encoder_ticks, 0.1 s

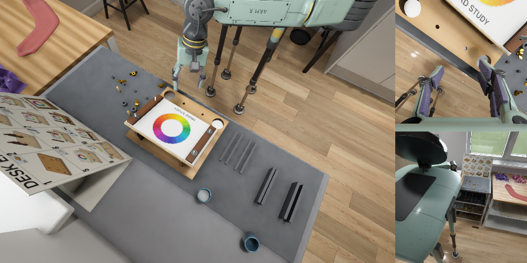R joints -64 105 83 121 83 83 -97, 679 14 867, 20 1 -98, 61 -78 11, 70. Torso joints 592. Base. Camera 990 241 1375, -34 -18 -92, -57 82 5
1318,3245,2990,3424,2996,2990,946,70,592,0,0,2048

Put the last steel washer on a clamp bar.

1368,3237,2998,3469,2999,2998,1148,70,592,0,0,2048
